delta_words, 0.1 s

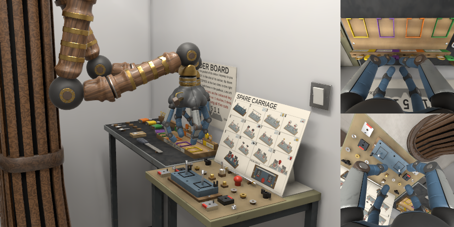R 59 414 1431, 0 100 0, -38 0 92, 78, tips 0 -49 179, 49 0 179, 0 48 179, -48 0 179. L 125 491 1924, 8 100 3, -95 7 30, 23, tips 0 21 179, 21 0 179, 0 -22 179, -22 0 179. Base. Camera 598, 0 23 97, 100 0 0

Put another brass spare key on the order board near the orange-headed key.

R right 0 tipaway 0 open 1t500500500i500500500m500500500r500500500 L left 19 away 50 tipaway 0 open 1t500500500i500500500m500500500r500500500 B500500500
